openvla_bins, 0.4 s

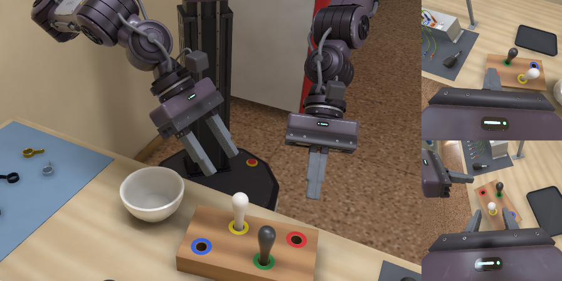R 14 29 676, 53 84 10, -63 47 -61, 48. L 164 82 675, -17 97 -17, -97 -14 19, 0. Camera 605, 0 -80 -61

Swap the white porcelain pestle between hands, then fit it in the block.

done
